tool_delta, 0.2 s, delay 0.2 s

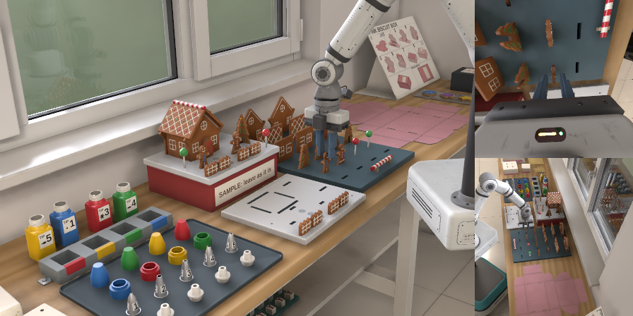R 218 562 1458, 0 100 0, 76 0 -65, 24. Base. Camera 639, -1 36 93, 100 4 0

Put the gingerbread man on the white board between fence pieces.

R500500511500500500500 B500500500
